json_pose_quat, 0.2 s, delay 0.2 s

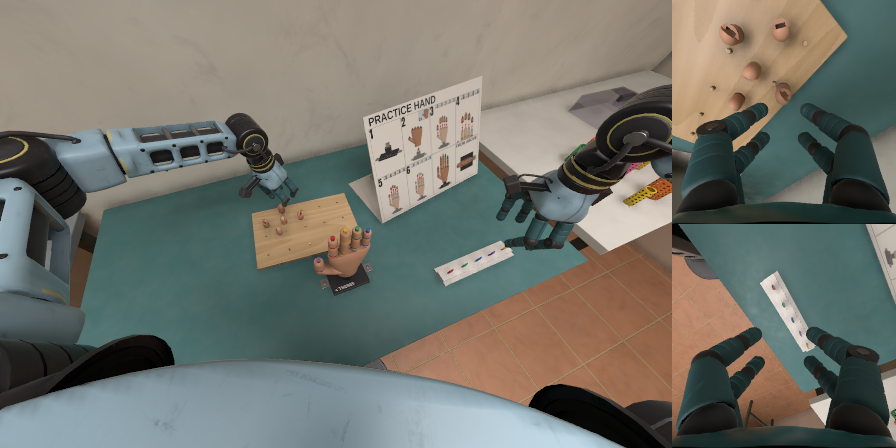R 390 -318 201, 0 0 -100, 100 -4 0, 45, tips 19 -31 131, 19 31 131, -19 31 131, -19 -31 131. L 539 209 71, 15 -9 -98, 50 87 0, 33, tips 19 25 131, 19 -24 131, -19 -24 131, -19 24 131. Base. Camera 124 7 568, 55 6 -83, 10 -99 0
{"right": {"position": [0.390, -0.318, 0.201], "rotation": [0.001, 0.722, 0.692, 0.000], "gripper": 0.045, "thumb": [0.019, -0.031, 0.131], "index": [0.019, 0.031, 0.131], "middle": [-0.019, 0.031, 0.131], "ring": [-0.019, -0.031, 0.131]}, "left": {"position": [0.539, 0.209, 0.071], "rotation": [0.086, 0.257, 0.962, -0.024], "gripper": 0.033, "thumb": [0.019, 0.025, 0.131], "index": [0.019, -0.024, 0.131], "middle": [-0.019, -0.024, 0.131], "ring": [-0.019, 0.024, 0.131]}, "base": [0.000, 0.000, 0.000]}

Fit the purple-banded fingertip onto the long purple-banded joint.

{"right": {"rotation": [0.001, 0.722, 0.692, 0.001], "index": [0.019, 0.032, 0.131], "middle": [-0.019, 0.032, 0.131]}, "left": {"position": [0.541, 0.212, 0.067], "rotation": [0.092, 0.131, 0.987, -0.010], "thumb": [0.019, 0.024, 0.131], "index": [0.019, -0.025, 0.131]}}
